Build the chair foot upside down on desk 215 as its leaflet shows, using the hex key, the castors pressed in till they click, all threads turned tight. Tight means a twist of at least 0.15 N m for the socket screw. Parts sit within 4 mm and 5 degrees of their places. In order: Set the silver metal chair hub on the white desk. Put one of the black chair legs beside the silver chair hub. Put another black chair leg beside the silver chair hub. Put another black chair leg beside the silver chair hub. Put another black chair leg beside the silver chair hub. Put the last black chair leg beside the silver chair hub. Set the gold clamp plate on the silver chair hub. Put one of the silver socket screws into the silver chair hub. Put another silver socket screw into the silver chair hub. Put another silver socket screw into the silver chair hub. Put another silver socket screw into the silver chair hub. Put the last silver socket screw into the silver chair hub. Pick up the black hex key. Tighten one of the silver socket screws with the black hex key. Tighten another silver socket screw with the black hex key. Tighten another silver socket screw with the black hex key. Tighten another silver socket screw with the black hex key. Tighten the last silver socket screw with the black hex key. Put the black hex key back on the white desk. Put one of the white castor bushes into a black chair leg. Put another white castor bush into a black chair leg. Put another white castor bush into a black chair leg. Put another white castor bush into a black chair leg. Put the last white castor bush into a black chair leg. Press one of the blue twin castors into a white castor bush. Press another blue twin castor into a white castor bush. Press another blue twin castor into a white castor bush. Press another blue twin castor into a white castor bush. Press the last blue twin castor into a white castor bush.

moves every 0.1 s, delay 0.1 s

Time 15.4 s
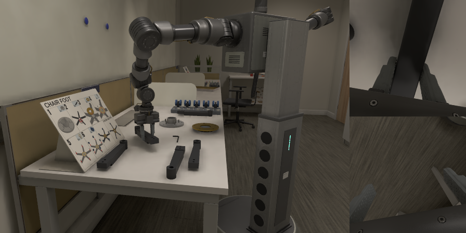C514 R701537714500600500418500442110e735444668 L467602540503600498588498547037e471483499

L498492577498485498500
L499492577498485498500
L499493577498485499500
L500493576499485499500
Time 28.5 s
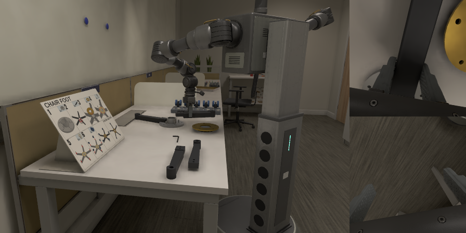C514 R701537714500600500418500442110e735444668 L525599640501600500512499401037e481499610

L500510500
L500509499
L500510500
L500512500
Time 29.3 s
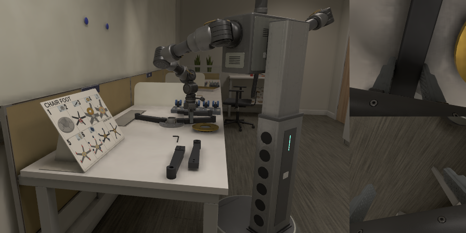C514 R702537714500600500418500442110e735444668 L527608641503600500511500401037e483506610

hold
hold
L499501500500500500513
hold
hold
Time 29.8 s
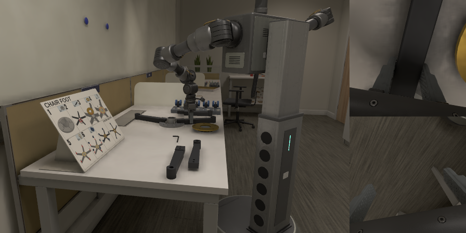C514 R702537714500600500418500442110e735444668 L526608641502600500511500401037e483506610

hold
L501495499
L501487499
L500478500
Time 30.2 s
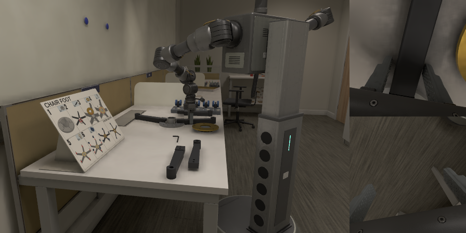C514 R701537714500600500418500442110e735444668 L526608641502600500511500401050e483506610

L500471500
L500469500
L500470500
L500478500
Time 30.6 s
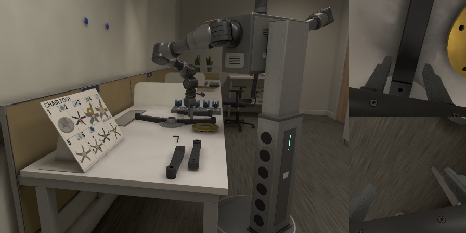C514 R701537714500600500418500442110e735444668 L526599641502600501511500401050e481500610

hold
hold
hold
L500500500 B500500501
B500500506
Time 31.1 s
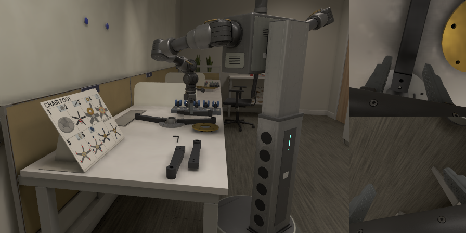C514 R701537714500600500418500442110e735444668 L526593641502600500511500401050e480496610

B500500516
B500500528
R498499500 B500500540
R497499500 L498500499 B500500549
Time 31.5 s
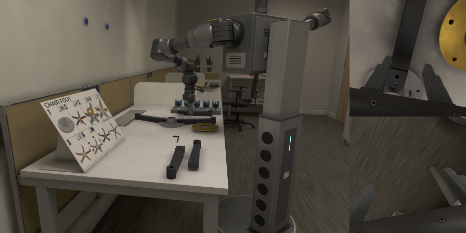C514 R696537717500600500421500439110e731444673 L524593637502600500515500401050e479496605

B500500558
R499500500 B501500566
L500500499 B501500573
R499500500 B501500578
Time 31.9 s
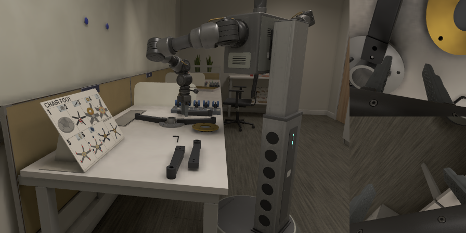C514 R671537728500600500432500427110e714445691 L515593621502600501531500405050e476496582

B501500582
R499499499 B501500582
L500500499500499500500 B501500583
B501500580
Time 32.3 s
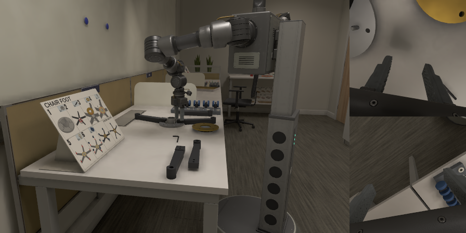C514 R634537737500600500450500413110e684445710 L506593597502600501552500415050e477496550

B501500576
B501500571
B501500563
B501499556
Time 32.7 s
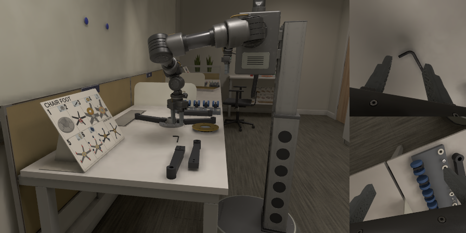C514 R597537737500600500471500404110e652445722 L504593572502600502570500429050e486496520

R501500500 B501499546
L500499501 B501499535
R502500501 L500499501500501500500 B501499524
B501499512
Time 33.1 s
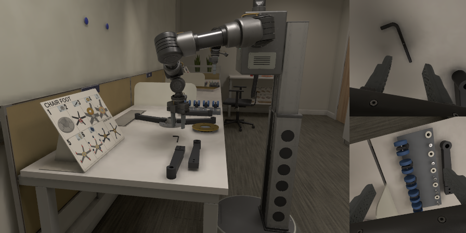C514 R575537733500600500484500401110e631445726 L505593557501600502579500439050e494496502

R502500501 L500500502
hold
hold
hold
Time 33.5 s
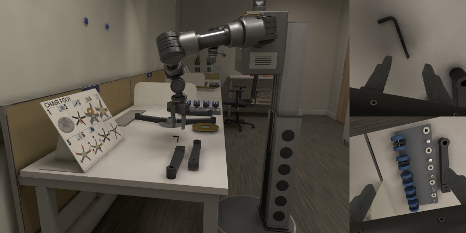C514 R572537733500600500486500401110e628445726 L505593555501600502580500440050e496496500

hold
L502500485500497500506 B500500500
L504499469500493500500
L507498451499489500500
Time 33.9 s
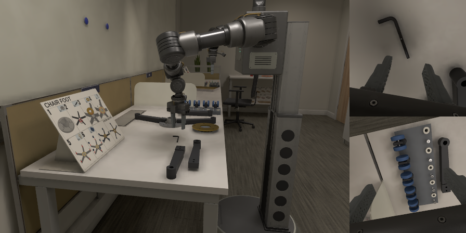C514 R572537733500600500486500401110e628445726 L505593554501600502581500441052e496496499

L510498441499487500500
L513498435499486500500
L515498434500485500500
L517498435500485500500
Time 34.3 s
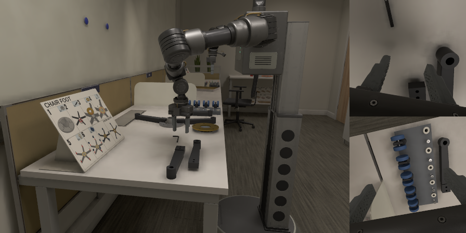C514 R572537733500600500486500401110e628445726 L508592534501600501589500454056e500495479

L519498436499485500500e534493437
L520498436499486500500e539492441
L521498439499486500500e542490444
L519499447499488500500
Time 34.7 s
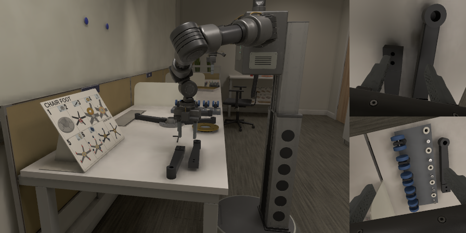C514 R572537733500600500486500401110e628445726 L515591509500600501596500472056e513493455

L517499457499491500500
L510499474500495500500
L504499489500498500500
hold
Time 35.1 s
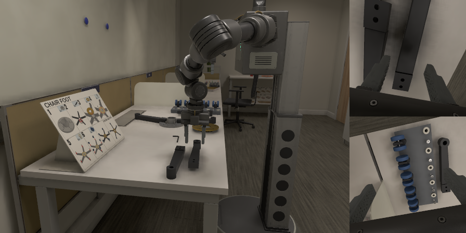C514 R572536732500600500486500401110e628445726 L521591492500600501599500485056e527490440

hold
hold
L500512500499500500494
L500524500
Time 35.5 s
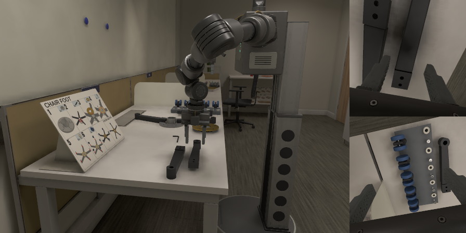C514 R572537733500600500486500401110e628445726 L521591492500600501599500485056e528490439

L500532501
L499531500
L500530500
L500527500
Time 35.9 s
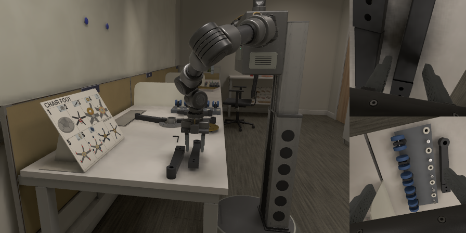C514 R572537733500600500486500401110e628445726 L521601492500600500599499485050e526497442

L500519500
L500510500
L500503500
hold
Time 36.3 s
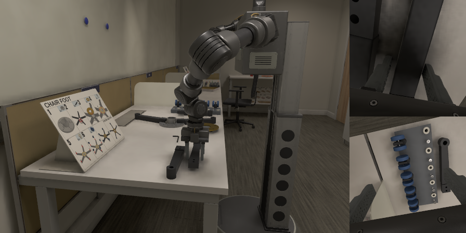C514 R572537733500600500486500401110e628445726 L521609492500600500599500485050e526501443

hold
L500500500500499500460
L500500500500499500460
L500500500500500500460
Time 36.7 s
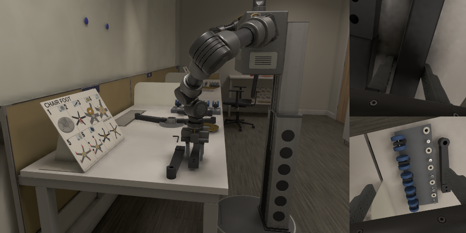C514 R572537733500600500486500401110e628445726 L521609492500600500599500486038e526501443

L500500500500500500490
L500500500500500500490
L500500500500500500490
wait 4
L500491500
L500481500
L500466500e501478492
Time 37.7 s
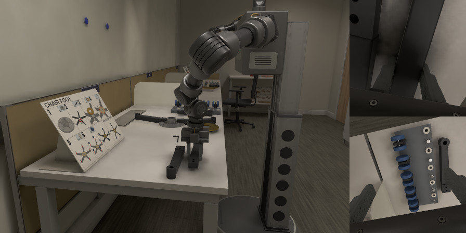C514 R572537733500600500486500401110e628445726 L521608492500600499599500485037e526501443

L501457501501500500500e502473491
L500456500e502472493
L500463500
L500478500
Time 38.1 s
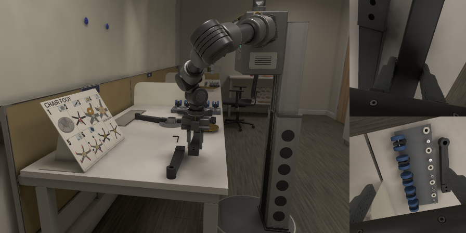C514 R572537733500600500486500401110e628445726 L521594492500600500599500485037e527492440

hold
hold
hold
hold
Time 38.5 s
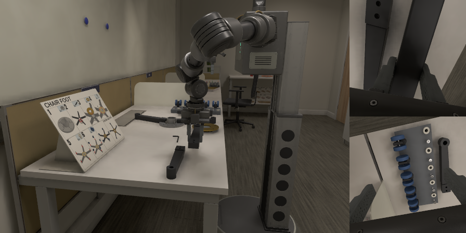C514 R572537733500600500486500401110e628445726 L521589492500600500599500486037e527489440

L501499500 B500500499
B500500490
B500500474
R502500501 L499499501 B500500456
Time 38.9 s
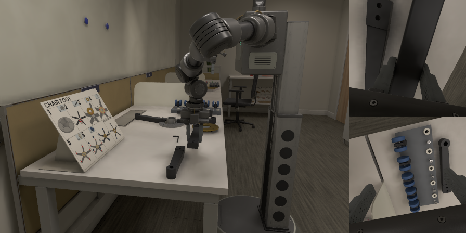C514 R574536733500600500484500401110e629445726 L520589493500600500599500484037e526489440

B500500442
L500498503 B500500435
B500500435
B500500441
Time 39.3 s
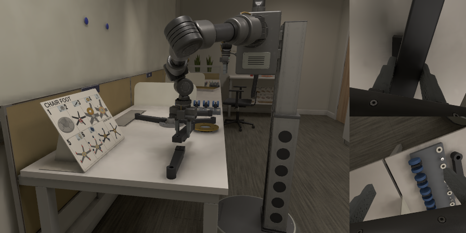C514 R602537738500600500468500405110e652444722 L508589511500600500595500468037e507489455

B500500453
B499500470
hold
R498500499 L501499498
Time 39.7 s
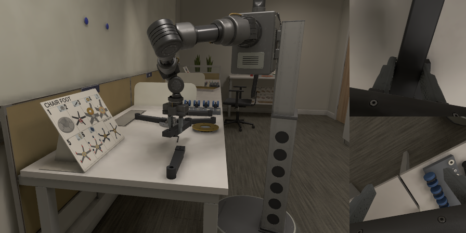C514 R622537738500600500457500410110e673444715 L501589524500600500590500457037e491489472

hold
hold
hold
hold
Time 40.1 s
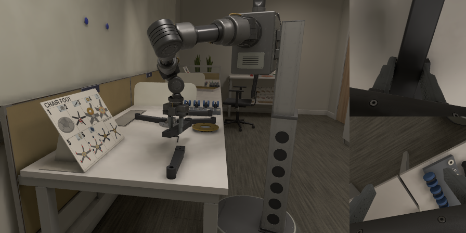C514 R621537738500600500457500410110e673445715 L501589523500600500590500457037e491489471

hold
L500499500
hold
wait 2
L497500515501487499500
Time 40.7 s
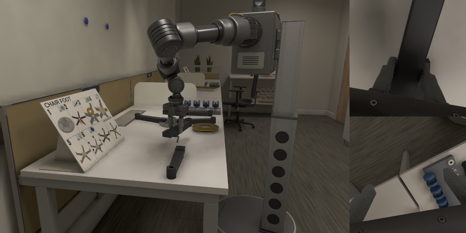C514 R621537738500600500457500410110e673445715 L501589523500600500590500457037e492489471

L494501531501473499500
L491501547501460498500
L491501553501455498500
L492501556501452497500
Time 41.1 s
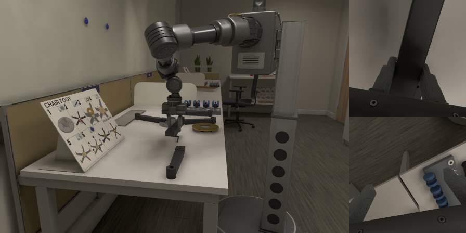C514 R621536738500600500457500410110e673445715 L499590533501600501599499485037e487491480

L494502556501452497500e484507551
L495502555501451497500e487506551
L496502554501450498500
L497501554500450497500
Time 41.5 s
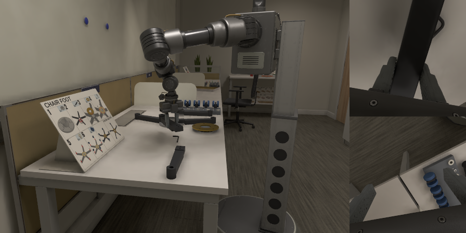C514 R621537738500600500457500410110e673445715 L497591554504600502589495546037e480494500

L498501553500451497500
L500502553500451496500
L502502551500451496500
L503502550499451496500
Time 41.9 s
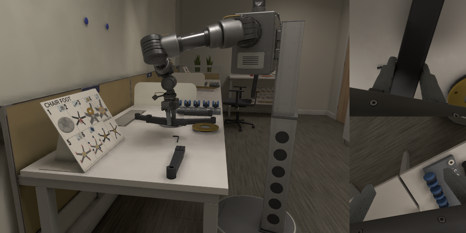C514 R621537738500600500457500410110e673445715 L496592574506600505542493590037e478498517

L504501549498451496500
L505501549498452496500e506509543
L506502548498452495500
L506502545498455496500
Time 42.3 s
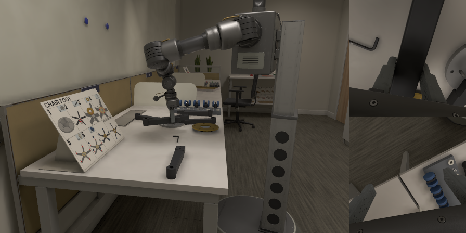C514 R621537738500600500457500410110e673445715 L498593593508599507478495597037e480503532

L506501538498461496500
L505500523499476498500
L502499510
L500499501500498500500
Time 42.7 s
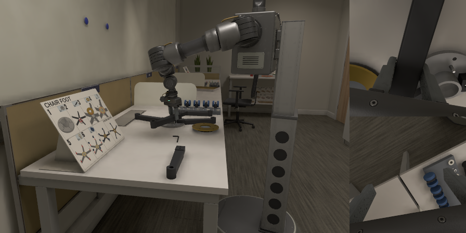C514 R621537738500600500457500410110e673445715 L500594607510599509434500575037e484507544

L500499499
hold
L493500501499500502500
L480501506498500503500
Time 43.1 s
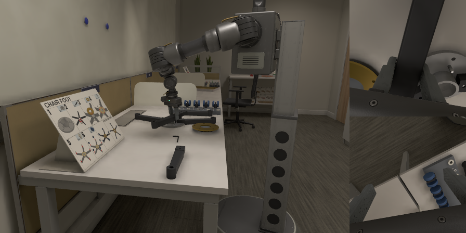C514 R621537738500600500457500410110e673445715 L500594607510599509432500574037e484507544

L465502510497500504500
L454502513496500504500
L449503514496500505500
L450506514496500505500
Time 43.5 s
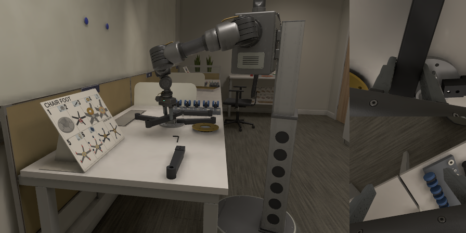C514 R621537738500600500457500410110e673445715 L489595611507600506432500574037e485505550

L459510512497500504500
L473514508498500503500
L486516504
L495514501499500502500
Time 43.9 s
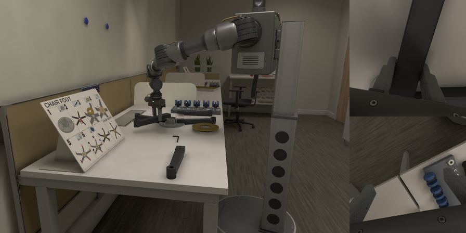C514 R621537738500600500457500410110e673445715 L473599616503600502432500574037e489504562

L499510499
L500509499
L500510499
L500512500
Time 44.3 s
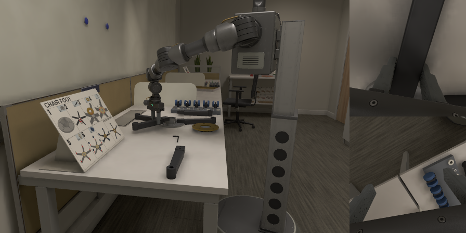C514 R621537738500600500457500410110e673445715 L472604616501600502432500574037e492507564

L500512500
L500509499
L500505499
hold
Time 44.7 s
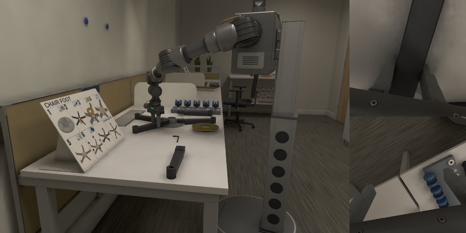C514 R621537738500600500457500410110e673445715 L472608616501600502432500574037e494510566

hold
hold
L500491500
L500481500
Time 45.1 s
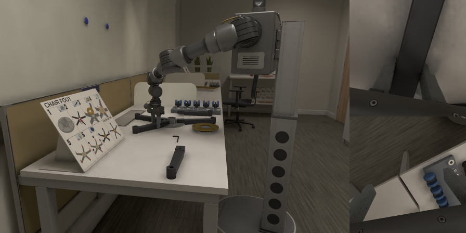C514 R621537738500600500457500410110e673445715 L472609616501600501432500574037e494510567

L500474500
L501473500
L501472500
L501471506500500499500
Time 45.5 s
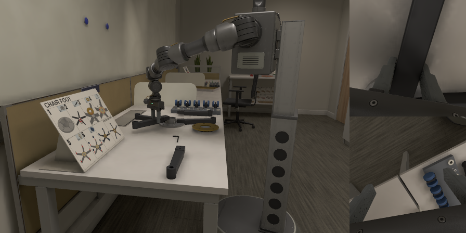C514 R621537738500600500457500410110e673445715 L472600616501600502432499574037e491506564

L506471524503500496500
L511474543506500493500
L512489546507500493500
L509504536505500495500
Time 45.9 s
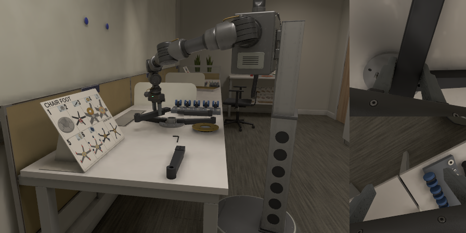C514 R621537738500600500457500410110e673445715 L474590626508599507432500574037e491500568

L505510519503500497500
hold
hold
hold
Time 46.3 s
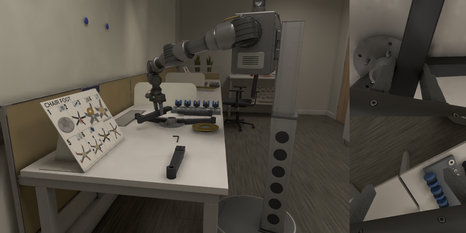C514 R621537738500600500457500410110e673445715 L476593633511599510432500574037e498502577

hold
L498501488498500503500
L495503474496500505500e480498473
L491506460494500506500
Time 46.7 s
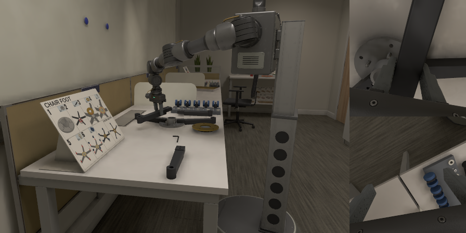C514 R621537738500600500457500410110e673445715 L476593631509599509432500574037e497502576

L490509456494500506500
L492514465495500505500
L495518479
L499516492
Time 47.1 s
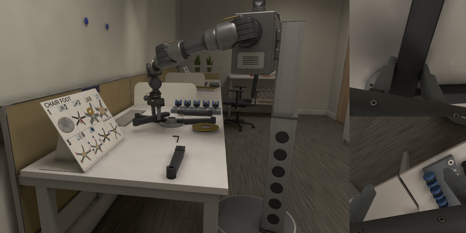C514 R621536738500600500457500410110e673445715 L472598616502600503432500574037e490503563

L499512497499500501500
L500509500
L500509500
L500511500
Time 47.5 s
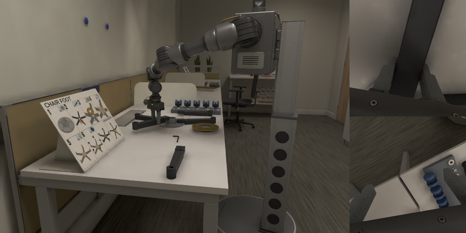C514 R621537738500600500457500410110e673445715 L472603615502600502432500574037e491506563

L500512500
L501511500
L501509499
hold
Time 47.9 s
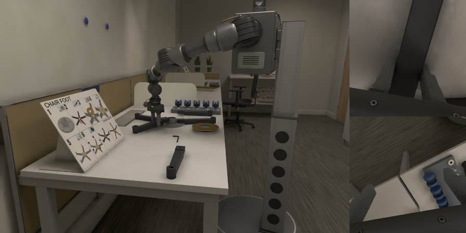C514 R621537738500600500457500410110e673445715 L472606615502600503432499574037e492508564

hold
hold
L501500499
L501491499
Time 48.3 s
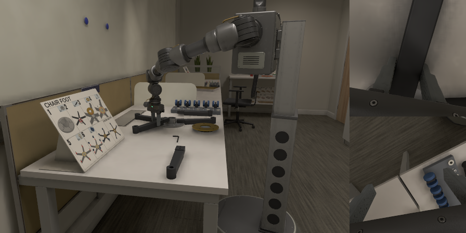C514 R621537738500600500457500410110e673445715 L472606615502600503432499574037e492509564

L500481500
L500474501
L500474501
L502478504500500500500
